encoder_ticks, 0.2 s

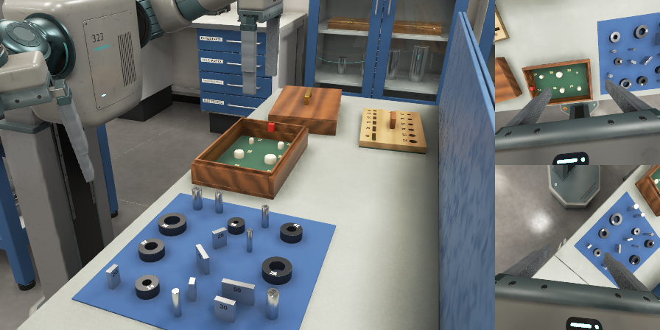R joints 50 101 -28 120 -62 100 -98, 347 -507 199, 1 20 -98, 81 57 12, 128. L joints 111 8 -85 93 -68 97 -93, 519 -65 239, 0 0 -100, 0 -100 0, 128. Torso joints 636. Base. Camera 788 -891 484, -30 84 -45, 94 34 0
2621,3199,1728,3411,1341,3187,929,128,3314,2142,1086,3106,1270,3150,991,128,636,0,0,2048

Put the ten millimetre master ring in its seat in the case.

2696,3147,1639,3426,1315,3181,1103,128,3314,2142,1086,3107,1270,3151,991,128,636,0,0,2048
